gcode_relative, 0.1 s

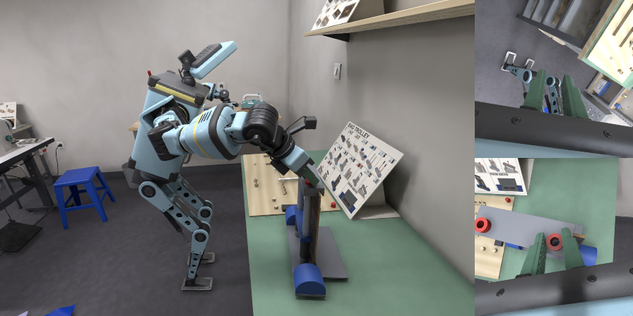R 512 -699 1093, 61 20 -77, 31 -95 0, 22. L 292 457 934, 20 -55 -81, 29 -76 58, 23. Base. Camera 337 -1248 1403, -1 91 -40, 100 -2 -7

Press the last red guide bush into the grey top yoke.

T1 G91 G1 X-0.4 Y-0.3 Z-1.3 A0.1 B-0.4 C0.0 S0.0
